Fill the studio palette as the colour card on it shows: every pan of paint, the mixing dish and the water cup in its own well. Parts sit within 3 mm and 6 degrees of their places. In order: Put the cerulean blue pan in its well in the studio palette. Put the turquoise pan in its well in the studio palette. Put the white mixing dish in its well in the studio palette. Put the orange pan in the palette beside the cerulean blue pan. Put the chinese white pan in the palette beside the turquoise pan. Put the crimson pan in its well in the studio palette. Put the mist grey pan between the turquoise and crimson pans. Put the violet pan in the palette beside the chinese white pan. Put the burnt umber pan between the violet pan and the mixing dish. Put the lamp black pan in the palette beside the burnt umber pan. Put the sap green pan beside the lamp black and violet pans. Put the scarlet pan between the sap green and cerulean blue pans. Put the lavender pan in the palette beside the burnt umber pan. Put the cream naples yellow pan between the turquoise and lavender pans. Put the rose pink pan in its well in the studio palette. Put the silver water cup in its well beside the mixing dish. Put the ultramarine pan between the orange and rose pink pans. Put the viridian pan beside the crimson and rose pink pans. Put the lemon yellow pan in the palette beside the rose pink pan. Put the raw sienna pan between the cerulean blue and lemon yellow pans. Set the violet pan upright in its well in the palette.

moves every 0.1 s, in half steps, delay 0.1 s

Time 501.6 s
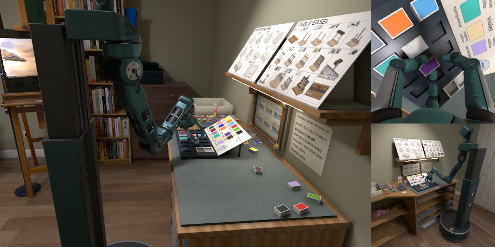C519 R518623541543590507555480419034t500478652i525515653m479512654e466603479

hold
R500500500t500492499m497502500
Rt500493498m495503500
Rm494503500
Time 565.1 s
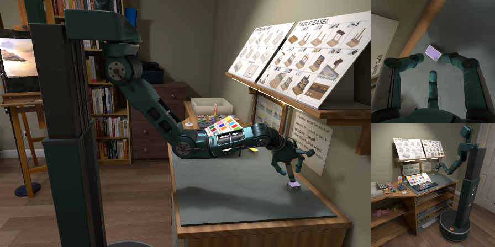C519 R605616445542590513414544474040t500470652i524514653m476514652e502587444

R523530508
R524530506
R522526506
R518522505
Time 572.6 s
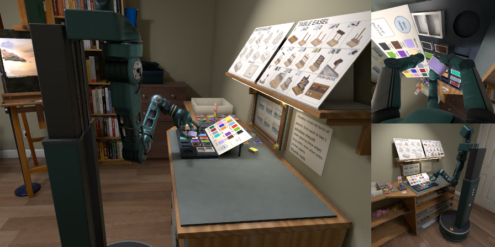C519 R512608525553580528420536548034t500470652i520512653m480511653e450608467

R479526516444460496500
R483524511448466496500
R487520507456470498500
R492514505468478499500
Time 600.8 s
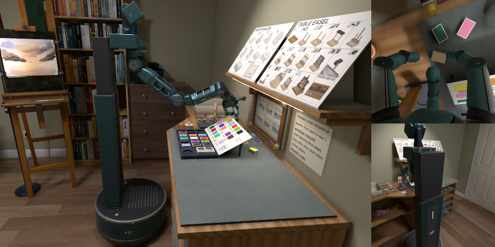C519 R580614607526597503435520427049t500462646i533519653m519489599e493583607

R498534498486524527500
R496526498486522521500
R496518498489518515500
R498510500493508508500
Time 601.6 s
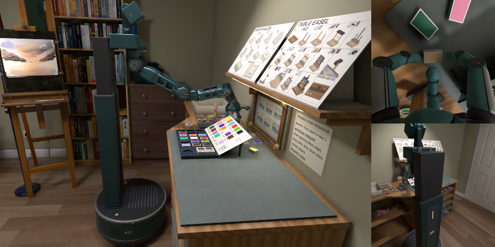C519 R578624606500599488418493443048t500464644i533519653m519489599e499574612

R492514501500502500500
R492520501
R494520502
R494518500
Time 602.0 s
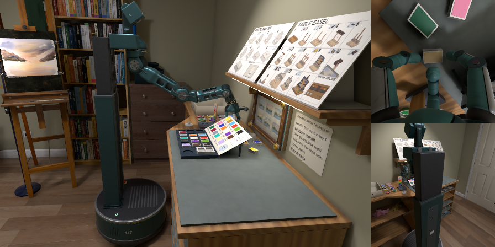C519 R577626606500599488418493443048t500464644i533519653m519489599e498577612

R496512500
R498506500
R500502500
hold
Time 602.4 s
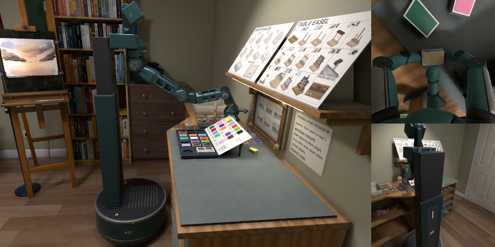C519 R576629606500599488418493443048t500464644i533519653m519489599e497578613

hold
Rt500510499i493496500
hold
Ri493496500
Rt500505499i494496499
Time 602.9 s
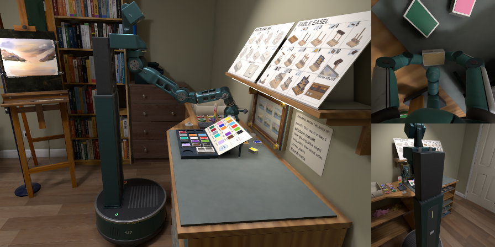C519 R576629606500599488418493443040t500470644i530517653m519489599e497578613

Rt500507497i492495498
Ri491495498
Rt500508497i490494497
Rt500508497
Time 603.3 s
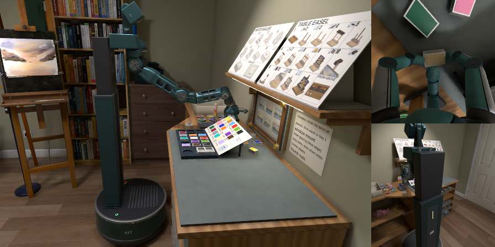C519 R576629606500599488418493443039t500472644i530517653m519489599e497578613

hold
hold
R504482500
R510466501500498498500
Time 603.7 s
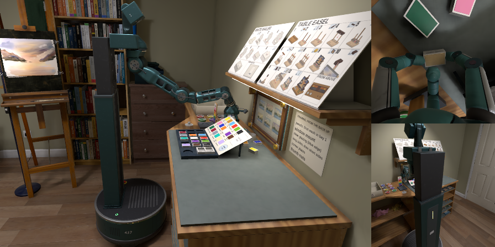C519 R576629606500599488418493443039t500473644i530517654m519489599e497578613

R512460501505490490500
R510464501507482482500
R506466500510478477500
R506460500510476471500
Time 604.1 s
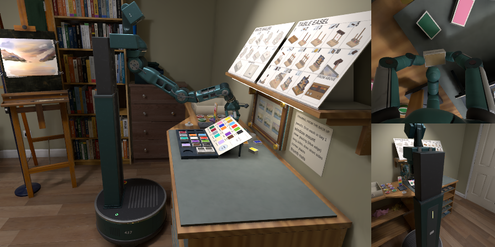C519 R579620606510599492423502436039t500473644i530517654m519489599e497578611

R504452498507476464500
R498442494503476460500
R486434479495480456500
R471432464489486455500
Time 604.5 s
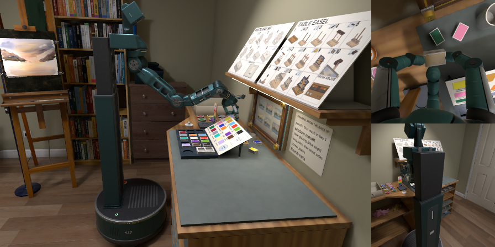C519 R580609606538593499440524424039t500473644i530517654m519489599e490586608

R452442446484496467500
R435454433483508481500
R421470426486520497500
R412486421491530509500
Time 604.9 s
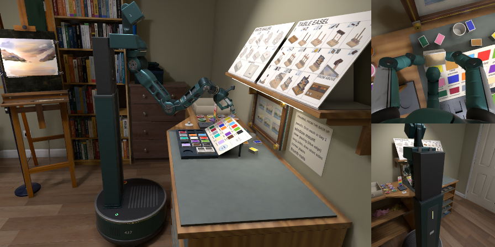C519 R569597593557581489446528421039t500473644i530517654m519489599e480596604

R408498419497538520500
R406506421500542524500
R405514423502546526500
R405518423504550528500
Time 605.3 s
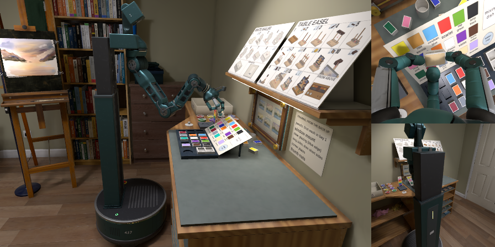C519 R548597576541587474423517438039t500473644i530517654m519489599e473600599

R405522425506552529500
R405526427508556527500
R405532427512560525500
R407538429514562523500
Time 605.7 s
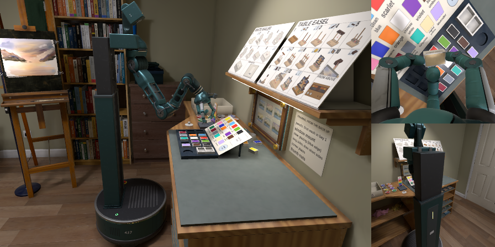C519 R527602560512594468404503473039t500473644i530517654m519489599e470601595

R415544435516564521500
R424546444519566515500
R441546456523562508500
R458544469524554500500
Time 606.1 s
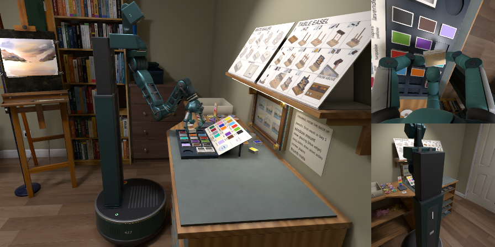C519 R508612547487598483402491520039t500473644i530517654m519489599e465602590

R473534480518540497500
R487522489512528497500
R496510496
R500504500500504498500
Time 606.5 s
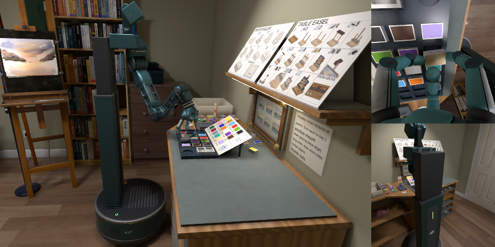C519 R503618543487599500411488544039t500473644i530517654m519489599e460602587

R500500502
hold
R500500500
R500514500502500502500
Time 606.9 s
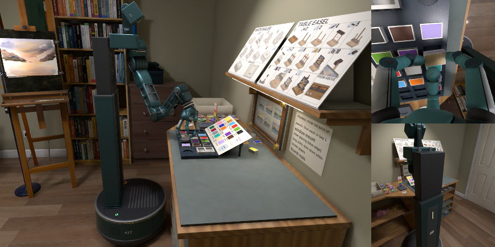C519 R503619543487599500411489545039t500473644i530517654m519489599e460603587

R500526500
R500526500
R500518500
R500510500
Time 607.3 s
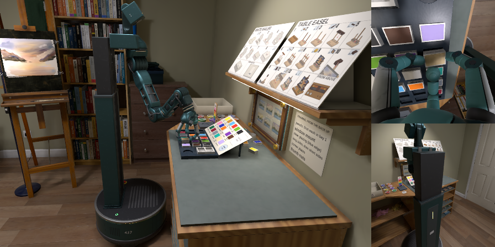C519 R503623543486599501412488545039t500473644i530517654m519489599e459604588

R500506500
R498506500498500500500
R498506500496500500500
R498504500492500499500
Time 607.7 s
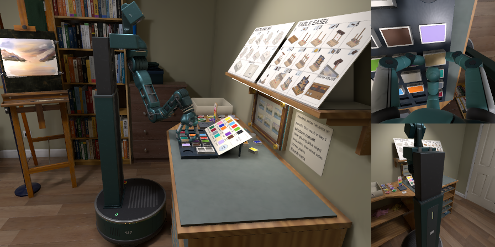C519 R503625543487599500411488545039t500473644i530517654m519489599e458604589

R498504502490502499500t500501500i494496498
R498504502492502499500t500502499i490494497
Rt500504498
Ri489494497
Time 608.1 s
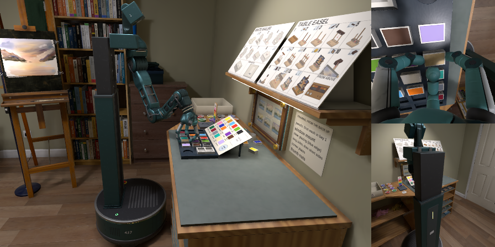C519 R503625543488599494412492546039t500472644i529517653m519489599e457606592

hold
R500502500t500495500i494497498
Rt500493499i496498498
Ri499499498
Rt500493499i501501498
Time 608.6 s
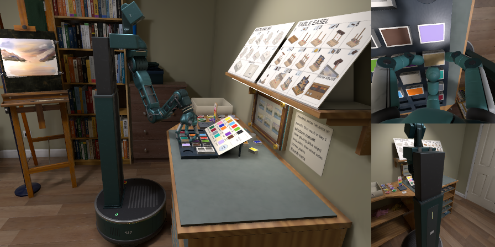C519 R503625543487599494412492546040t500470643i528516653m519489599e457606592

Rt500493500i503502498
Ri505503499
Rt500495503i502501501
Rt500496504
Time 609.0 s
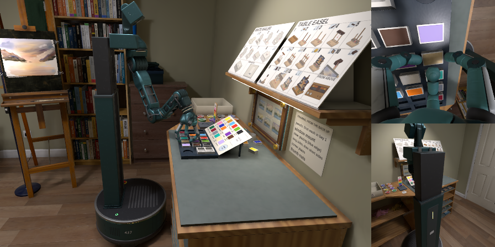C519 R502625543487599494412491546044t500466641i531518651m519489599e457606592

Rt500498505i498499501
Rt500499506
Rt500499505
hold
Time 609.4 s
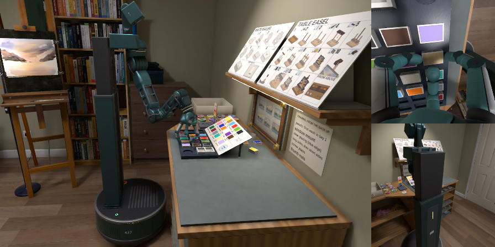C519 R503625543488599493412492546043t500468644i531518652m519489599e457606592

Rt500496501
Rt500494499
Rt500493499
R502500502502498502500t500493499
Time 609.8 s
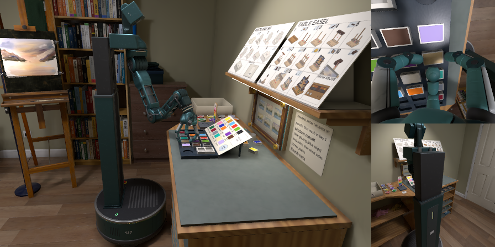C519 R503625543488599493412492547042t500468644i530517652m519489599e457606592

R504484502t500494499
R508474501498494502500t500495498
R512478501494486504500t500497499
R514486503490480505500t500501500
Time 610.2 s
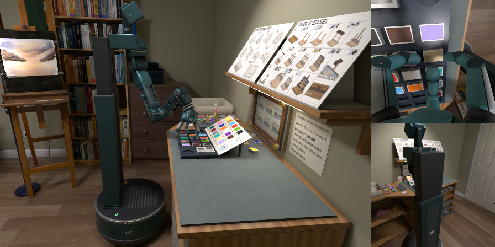C519 R503622543487599492410491544045t500464641i530517652m519489599e458605591

R516490505488478505500t500505501
R516492505490480505500
R510496503494488504500t500503501
Rt500501501
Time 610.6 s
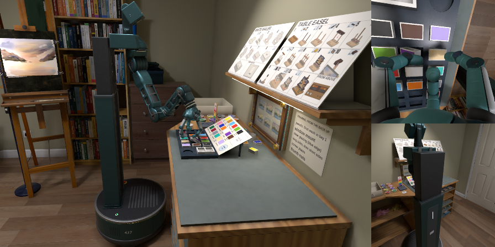C519 R506619544485597482405491531041t500470641i530517652m519489599e460605592

Rt500501501
hold
hold
R510494503494486506500t500483508i499499501m492505522
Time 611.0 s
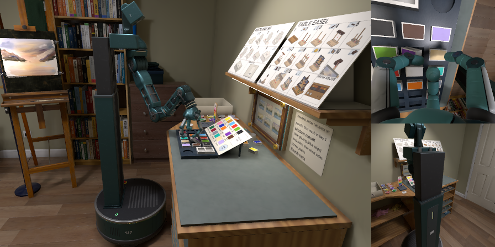C519 R506619544485597482405491530040t500471642i530517652m519489599e460605592

R520488505485470511500t500464511i497498501m456526554
R529484510481462515500t500469510i496498500
R537490511479456516500t500471507i496498500
R545496511476448524500t500476504
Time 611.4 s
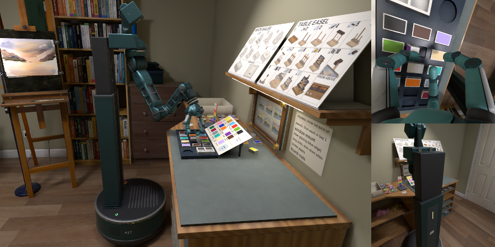C519 R510614544485593466401488511046t500457650i528516653m484509649e463604594

R549496512474444530500t500481502
R547490512472442532500t500487500m498501500
R547472510470442528500t500503499
R547468514470444528500t500511500
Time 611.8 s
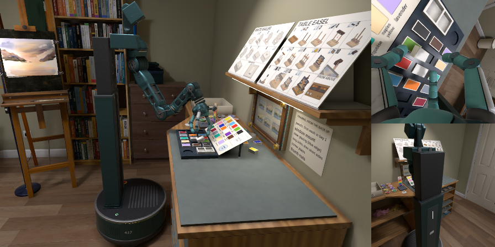C519 R520611546487580442409467476066t500436653i526515653m475515653e468603598

R549472514470444528500t500516500
R551474512470444530500t500513500
R553474510470444530500t500512500
R555474512470446530500t500512500
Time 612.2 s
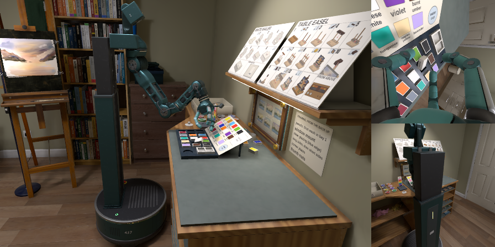C519 R531604548500563422435441452055t500452653i526515653m474515652e473601603

R555476514470446532500t500512500
R555476514467446534500t500513500
R557478514467448534500t500502499i496498499m504498499
R557480514469448534500t500506498i489494496m511494496
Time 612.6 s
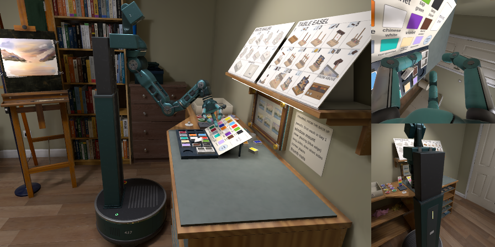C519 R544598550520546413473418450045t500467653i526515653m474515652e477599606

R557482516469450536500t500501500i499500500m501500500
R555484516467450538500t500509499i495497498m505497498
R557486516467450538500t500502501i506504502m494504502
R555486516469452538500
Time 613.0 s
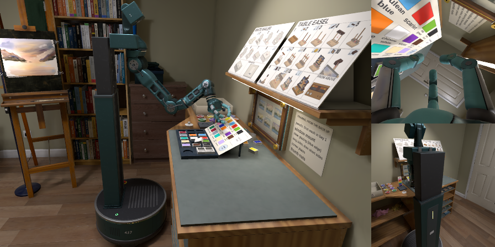C519 R557594554542533416513406469034t500472652i520512651m480512651e481596609

R555488518469452540500
R553492518467454540500
R551494518467454540500
R551496520467454542500
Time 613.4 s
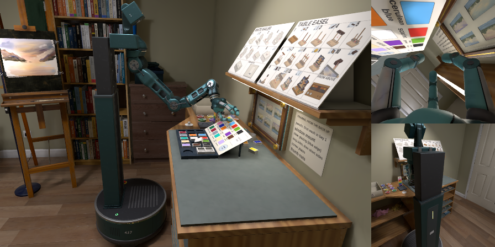C519 R569592558561530426546411502042t500471652i525515652m475514652e486592611

R547498520469458538500
R527500512480474525500
R508500505493490510500
R500500500
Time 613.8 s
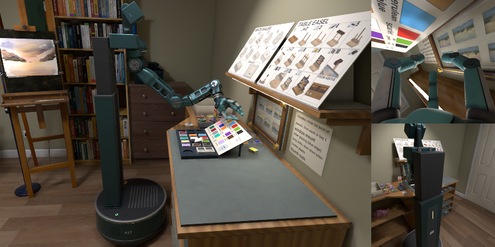C519 R577592561571533437561427531042t500471652i525515652m475515652e489589612

hold
R504500500498498502500
R520502507487482515500
R537504517474464532500
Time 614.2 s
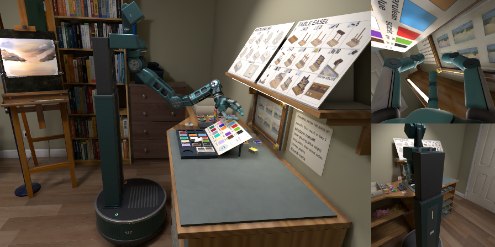C519 R578592561572533438562429534042t500471652i525515652m475515652e489589612

R543506519467456540500
R541508519467456542500
R539510521467456542500
R537512521465454542500
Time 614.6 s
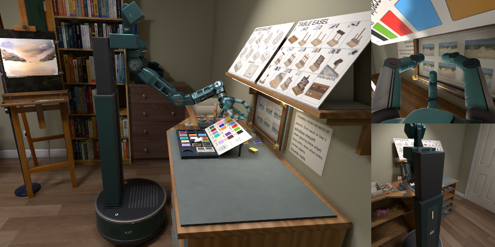C519 R587594566578543454562460567042t500471652i525515652m475515652e492586613

R533516520467454540500
R529518520467456540500
R525518520469460536500
R521518518471462534500
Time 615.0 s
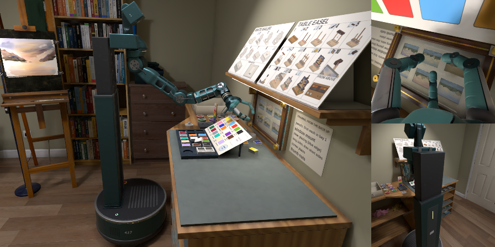C519 R594598571576557467542496591042t500471652i525515652m475515652e494582614

R517518515474464530500
R515518515478466528500
R513518515480468527500
R509518513480470523500
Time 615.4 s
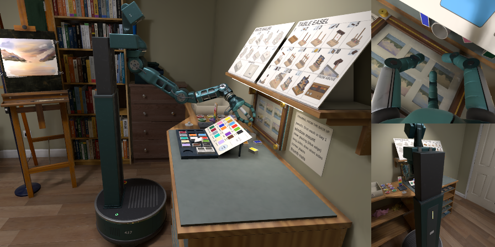C519 R598602574569568475514521597042t500471652i525515652m475515652e496580614

R507518513482470521500
R507518513482472521500
R507516511482472521500
R505518512484472521500
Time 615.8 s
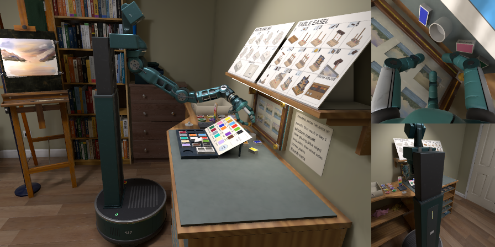C519 R599606577562576480489534593042t500471652i525515652m475515652e497578614

R503516510484472521500
R503516510484472521500
R501516510482474521500
R499516512482474521500
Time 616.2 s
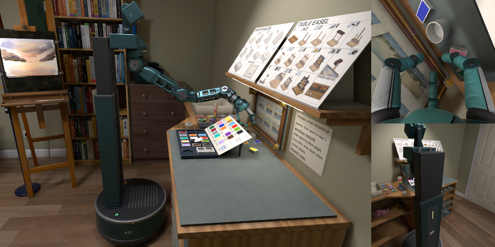C519 R600610579553583482464541584042t500471652i525515652m475515652e498577613

R497516512484474521500
R497516510484474521500
R495516510484474521500
R495514510484476521500
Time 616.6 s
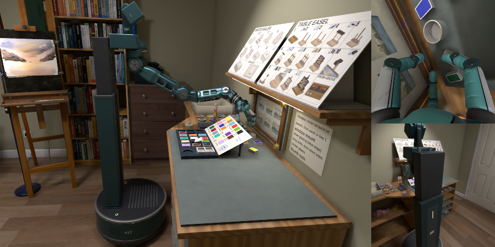C519 R599614582543588480442543569042t500471652i525515652m475515652e499575614

R495512508485478519500
R496510506489482515500
R496506504493490510500
hold
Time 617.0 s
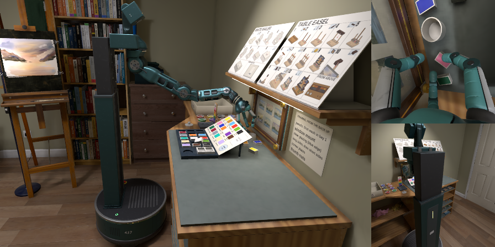C519 R598616583534591477427541555042t500471652i525515652m475515652e500574614

hold
hold
R498512500
R496526500
R496532502502498500500
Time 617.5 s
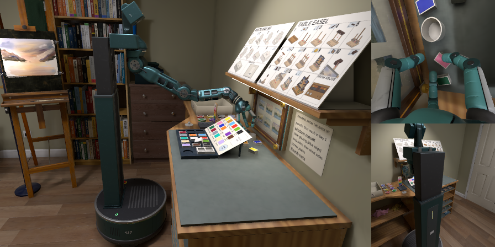C519 R598617583534591477426541554042t500471652i525515652m475515652e500574614

R498530502
R500528500
R500524500
R500518500
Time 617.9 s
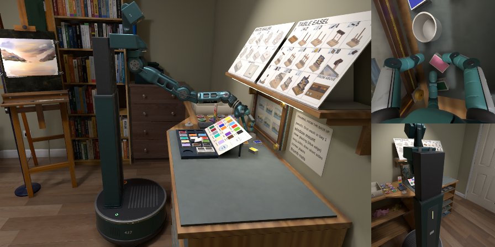C519 R597624583534592478426540554042t500471652i525515652m475515652e499575614

R500512500
hold
hold
hold
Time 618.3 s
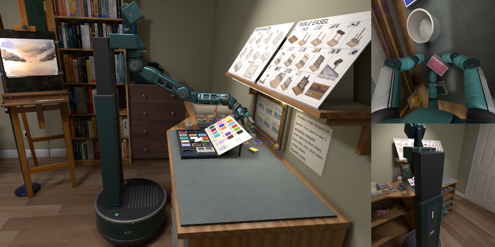C519 R597627583534591478426540554042t500471652i525515652m475515652e499574614

Ri494497500m505497500
hold
Ri494497500m506497500
hold
Ri496497499m505497500
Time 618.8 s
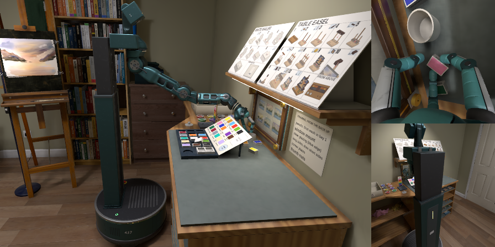C519 R597627583534591478426540554036t500471652i521512653m478512653e499574614

Ri494496499m506496500
Ri492495498m507496499
Rm508495497
Ri491495496
R500502500
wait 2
R500486500502504498500
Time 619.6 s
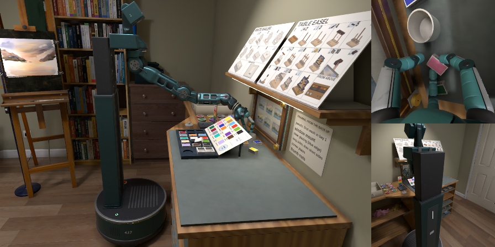C519 R597627583534591478426540554034t500471652i520511653m480512654e499574614

R502474498504508494500
R506470498511516489500
R508476497517524483500
R508476497519528481500
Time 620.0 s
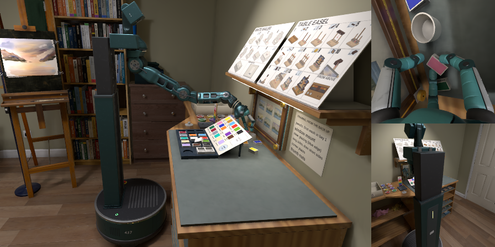C519 R598623583536591480431541560034t500471652i520511653m480512654e499575614

R506478496519528481500
R504478496519528481500
R500480496519530483500
R500480496521530484500
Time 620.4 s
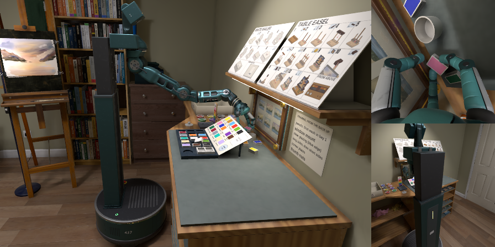C519 R600618583545588484452539579034t500471652i520511653m480512654e499575614

R500478496521528482500
R498478496522530480500
R496476496524530480500
R496474496526530480500
